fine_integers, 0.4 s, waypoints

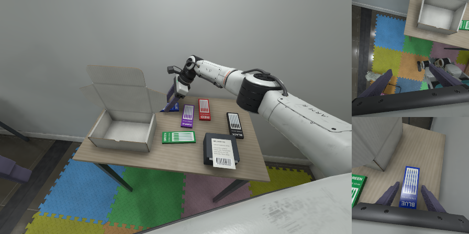R 661 -98 32, 10 49 -87, 98 -20 0, 76. L 297 325 267, 0 0 -100, 0 -100 0, 128. Base. Head -14 50. Camera 145 -18 544, 62 -16 -77, -24 -97 0
66070,-9806,3235,-21355,-17391,-5698,7590,29711,32530,26681,-31408,1,-1,12800,0,0,0,-2454,8740

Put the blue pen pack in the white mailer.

66308,-8925,1844,-21370,-17427,-5705,7590,29696,32514,26688,-31413,1,-1,12800,-7,-1,0,-2440,8738
